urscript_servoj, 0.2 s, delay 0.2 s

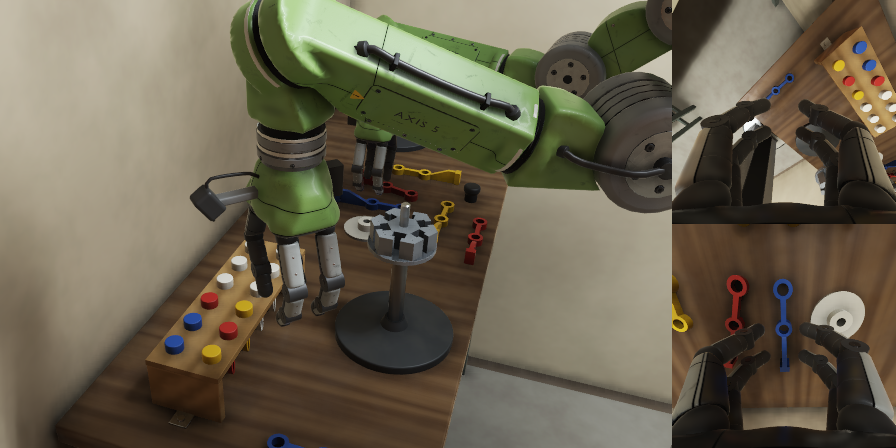R joints 10 6 29 59 141 116 42, 526 -274 59, 0 0 -100, 1 100 0, 38, tips 18 -29 147, 18 25 147, -18 25 147, -18 -25 147. L joints 17 -23 87 48 123 145 -120, 463 315 237, 0 0 -100, 71 -71 0, 30, tips 18 23 146, 18 -23 147, -18 -23 147, -18 23 147. Torso joints 803. Base. Camera 273 814 647, 24 -82 -52, -95 -30 3
servoj([0.1683, 0.1002, 0.5108, 1.0364, 2.4655, 2.0194, 0.7380]) # right
rq_move(179) # right
set_thumb([0.018, -0.029, 0.147]) # right
set_index([0.018, 0.025, 0.147]) # right
set_middle([-0.018, 0.025, 0.147]) # right
set_ring([-0.018, -0.025, 0.147]) # right
servoj([0.3005, -0.4065, 1.5124, 0.8407, 2.1384, 2.5261, -2.0915]) # left
rq_move(195) # left
set_thumb([0.018, 0.023, 0.146]) # left
set_index([0.018, -0.023, 0.147]) # left
set_middle([-0.018, -0.023, 0.147]) # left
set_ring([-0.018, 0.023, 0.147]) # left
set_torso([0.803])
set_base([0.000, 0.000, 0.0000])

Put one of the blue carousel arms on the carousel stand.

servoj([0.1693, 0.0936, 0.5146, 1.0418, 2.4636, 2.0224, 0.7354]) # right
rq_move(217) # right
set_thumb([0.018, -0.018, 0.144]) # right
set_index([0.018, 0.010, 0.143]) # right
set_middle([-0.018, 0.010, 0.143]) # right
set_ring([-0.018, -0.010, 0.143]) # right
set_index([0.018, -0.023, 0.146]) # left
set_middle([-0.018, -0.023, 0.146]) # left
set_ring([-0.018, 0.023, 0.146]) # left
set_base([0.000, 0.000, -0.0002])
